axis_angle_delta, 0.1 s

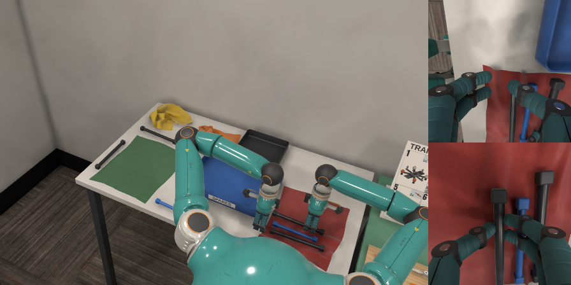R 442 -55 30, -7 0 -100, -100 0 7, 8, tips 0 -13 145, 12 13 146, -12 12 146. L 348 96 65, 1 0 -100, 100 -4 1, 20, tips 0 19 145, 12 -18 146, -12 -18 146. Base. Camera -567 -84 1163, 71 29 -64, 42 -91 5

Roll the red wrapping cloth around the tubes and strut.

right position: 0.1 -1.0 -0.1; rotation: -0.01 0.01 -1.00 0.5; gripper: 0.0; thumb: 0.0 1.4 -0.7; index: 0.0 -1.1 -0.5; middle: 0.0 -1.1 -0.5
left position: 0.0 0.0 0.0; gripper: 2.0; thumb: 0.0 0.0 0.0; index: 0.0 0.0 0.0; middle: 0.0 0.0 0.0
base: 0.0 0.0 0.0
